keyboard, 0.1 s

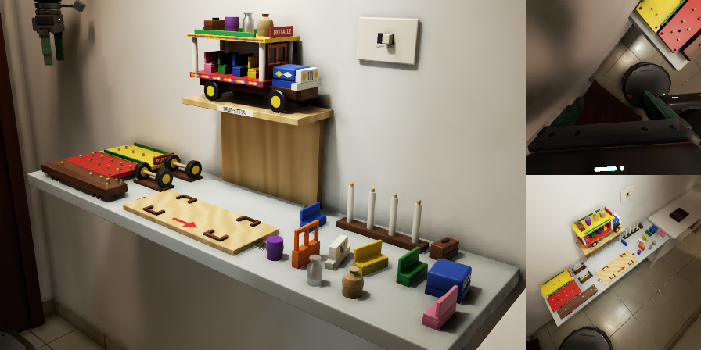R -594 171 1560, 0 100 0, 9 0 -100, 110. Base. Camera 1222, 0 32 95, 100 -1 0

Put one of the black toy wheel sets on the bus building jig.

B 3 -9 0.6
